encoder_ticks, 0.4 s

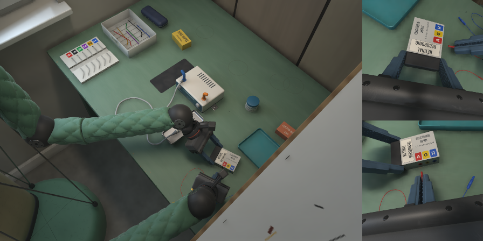R joints 24 11 -35 82 -131 56 -38, 821 62 821, 33 65 -69, 89 -45 0, 3. L joints 8 -7 4 95 17 -63 145, 812 151 821, 63 -32 -71, -45 -89 0, 64. Torso joints 883. Camera 702 -324 1894, -2 50 -87, 100 3 0
2318,2174,1652,2978,555,2687,1613,3,2136,1971,2096,3128,2244,1326,3697,64,883

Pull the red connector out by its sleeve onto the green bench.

2339,2179,1629,2980,505,2752,1668,0,2136,1971,2096,3128,2244,1326,3697,54,883
